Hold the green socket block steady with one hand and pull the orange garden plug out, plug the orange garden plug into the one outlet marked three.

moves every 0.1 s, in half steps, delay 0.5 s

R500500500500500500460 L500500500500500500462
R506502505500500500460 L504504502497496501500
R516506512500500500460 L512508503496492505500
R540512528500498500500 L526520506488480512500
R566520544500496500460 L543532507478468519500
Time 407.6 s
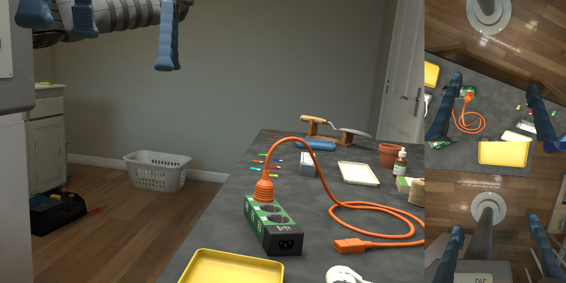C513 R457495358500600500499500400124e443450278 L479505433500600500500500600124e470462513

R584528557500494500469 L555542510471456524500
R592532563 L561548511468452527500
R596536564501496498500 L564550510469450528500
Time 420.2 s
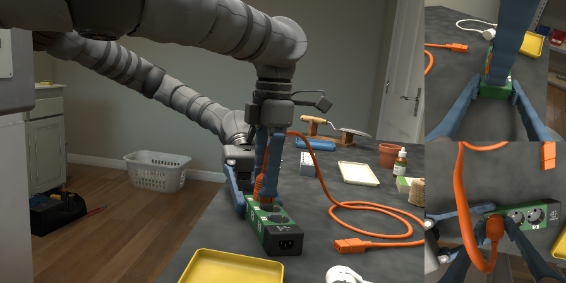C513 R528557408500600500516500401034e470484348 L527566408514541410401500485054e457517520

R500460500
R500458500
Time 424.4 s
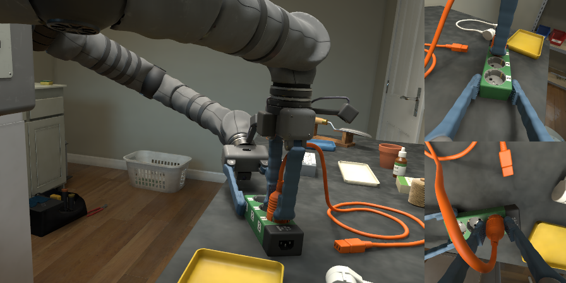C513 R531559387500600500516500401034e471484330 L527566408514541410401500485054e457517520

R498528499500500500500
R497518501
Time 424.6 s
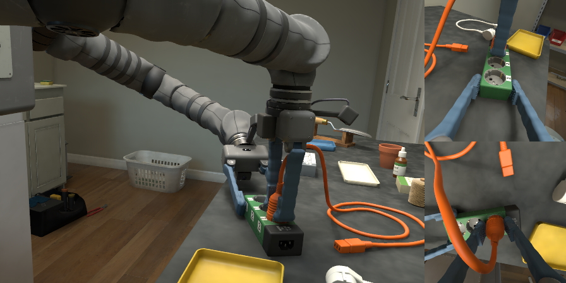C513 R531559387500600500516500401034e471484330 L527566408514541410401500485054e457517520

R497508501
R497500501
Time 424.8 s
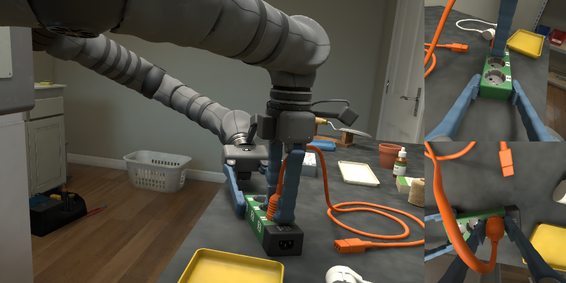C513 R531560387500600500516500401034e471484330 L527566408514541410401500485054e457517520

R497494501
R497492501
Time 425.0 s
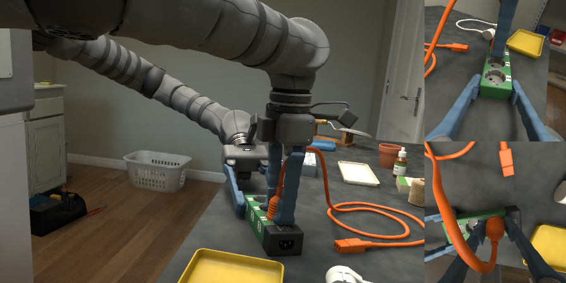C513 R531560387500600501516500401034e471485330 L527566408514541410401500485054e457517520

R500492500
hold
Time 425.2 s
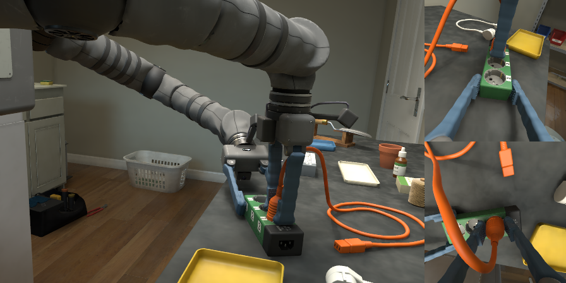C513 R531560387500600501516501401034e471485330 L527566408514541410401500485054e457517520

hold
R500500500502500501530 L502502501502500501532
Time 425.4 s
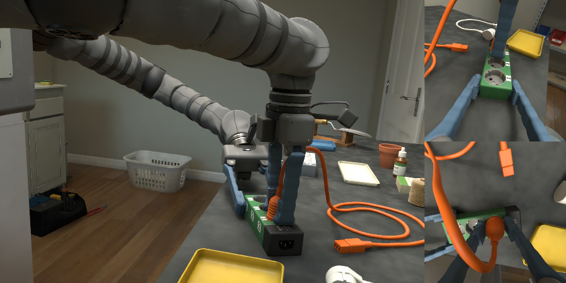C513 R531560387500600501516501401034e471485329 L527566408514541410401500485054e457517520

R499502502
hold
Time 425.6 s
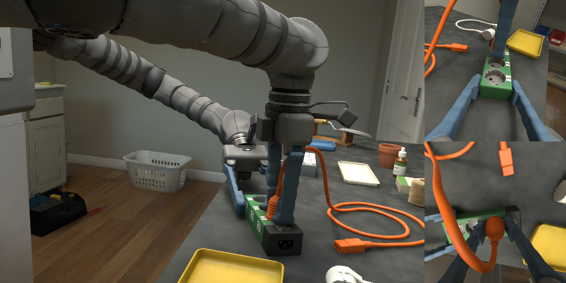C513 R531560387501600500516500401034e471484329 L527566408514540409401500485054e457517520

hold
R500488500 L498492510
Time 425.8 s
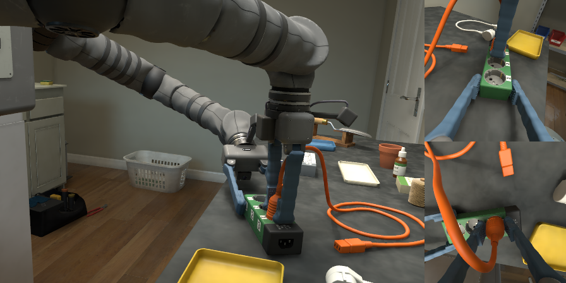C513 R531560387501600500516500401034e471484330 L527566408514540409401500485054e457517520

R501470498 L496482522
R501434498 L493458548
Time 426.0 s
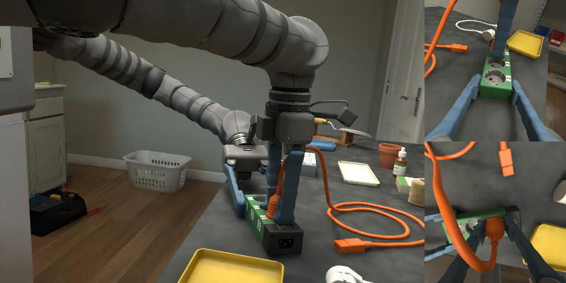C513 R531560387500600500516500401034e471484330 L527566408514540409401500485054e457517520

R500404500 L490438564
R500390500 L491426571
